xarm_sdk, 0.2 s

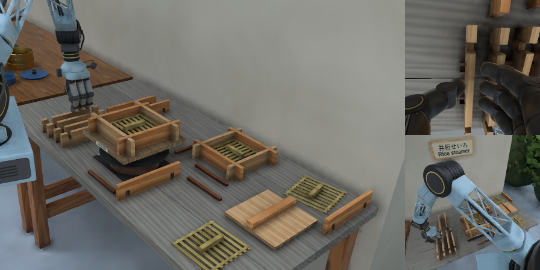R 423 569 84, 3 -10 -99, 26 -96 11, 20, tips 0 -23 175, 30 21 178, 0 21 178, -30 21 178. Base. Camera 79 -1117 847, 42 78 -46, 89 -44 6
arm.set_servo_cartesian([422.5, 569.1, 83.6, 173.8, -0.1, 15.0])
arm.set_gripper_position(112)
arm.move_thumb(0.0, -22.8, 175.2)
arm.move_index(30.3, 20.5, 177.9)
arm.move_middle(0.0, 20.5, 177.7)
arm.move_ring(-30.3, 20.8, 177.8)
base.move(0.0, 0.0, 0.0)

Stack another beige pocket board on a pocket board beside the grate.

arm.set_servo_cartesian([412.2, 566.6, 63.3, 173.7, -0.3, 15.3])
arm.move_thumb(0.0, -23.0, 175.1)
arm.move_index(30.3, 21.4, 177.9)
arm.move_middle(0.0, 20.2, 177.6)
arm.move_ring(-30.3, 20.9, 177.8)
base.move(0.1, 0.0, 0.0)
